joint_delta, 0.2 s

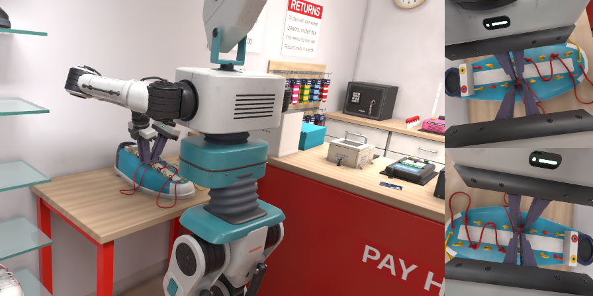R joints 96 25 -116 92 97 -47 -34, 506 -30 868, 12 32 -94, 98 10 16, 7. L joints 93 22 -110 94 85 -54 -11, 500 13 873, 18 -25 -95, -98 -10 -16, 20. Torso joints 381. Base. Camera -769 788 1357, 70 -67 -26, -67 -74 10

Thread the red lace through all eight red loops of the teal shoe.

R500523502508503496483493 L514502510511510485505500
